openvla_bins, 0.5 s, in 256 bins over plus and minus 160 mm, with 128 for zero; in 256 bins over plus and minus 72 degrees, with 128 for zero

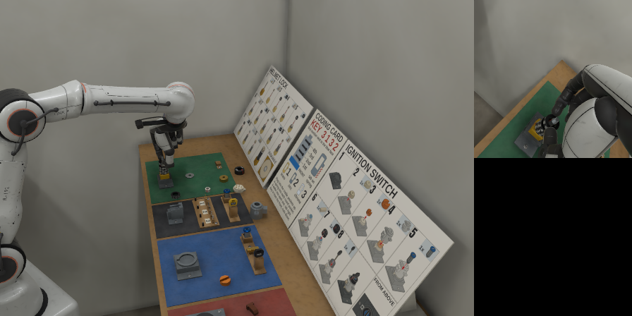R -233 17 1476, 1 88 48, -43 -43 80, 11, tips 24 42 154, 25 87 156, 9 62 97, -14 58 86, -30 57 78. Base. Camera 800, -1 -87 -49

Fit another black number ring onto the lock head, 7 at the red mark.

124 130 126 128 128 128 15 128 128 128 128 128 128 128 128 128 128 128 128 128 128 128 128 128 128
